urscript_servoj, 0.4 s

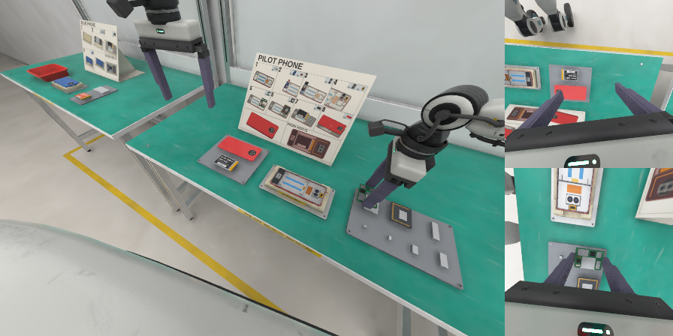R joints 103 41 -109 95 -80 79 -25, 491 -210 59, 0 0 -100, 97 -23 0, 69. L joints -48 138 52 75 121 -92 23, 520 335 236, 0 0 -100, 0 100 0, 128. Torso joints 297. Base. Camera 144 24 463, 62 20 -76, 31 -95 0
servoj([1.8040, 0.7086, -1.9078, 1.6518, -1.4036, 1.3779, -0.4437]) # right
rq_move(118) # right
servoj([-0.8316, 2.4121, 0.9034, 1.3066, 2.1084, -1.5998, 0.4036]) # left
rq_move(0) # left
set_torso([0.297])
set_base([0.000, 0.000, 0.0000])

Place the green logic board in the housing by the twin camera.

servoj([1.7958, 0.5381, -1.8618, 1.6508, -1.3859, 1.3859, -0.2823]) # right
rq_move(123) # right
set_base([0.000, 0.000, 0.0003])
